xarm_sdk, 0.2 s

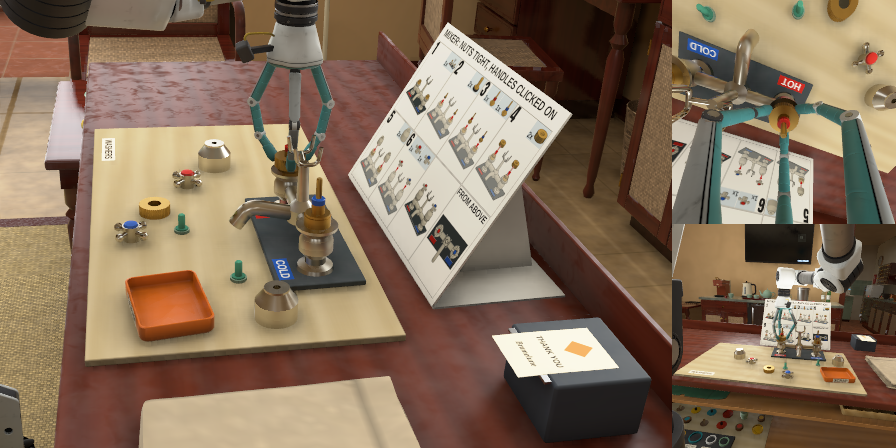R 663 -199 104, 0 0 -100, 25 97 0, 39, tips 0 -26 199, 23 12 199, -22 13 199. Base. Camera 298 -1375 626, 31 83 -45, 94 -33 6
arm.set_servo_cartesian([662.8, -199.3, 104.2, 180.0, -0.3, 165.7])
arm.set_gripper_position(191)
arm.move_thumb(0.0, -26.4, 198.8)
arm.move_index(22.9, 12.0, 198.9)
arm.move_middle(-22.5, 13.2, 199.3)
base.move(0.0, 0.0, 0.0)

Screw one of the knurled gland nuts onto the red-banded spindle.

arm.set_servo_cartesian([662.7, -200.1, 105.3, 180.2, 0.1, 144.2])
arm.set_gripper_position(120)
arm.move_thumb(0.0, -4.5, 192.4)
arm.move_index(-4.1, 1.0, 189.0)
arm.move_middle(1.5, -7.8, 189.3)
base.move(-0.2, 0.0, 0.0)
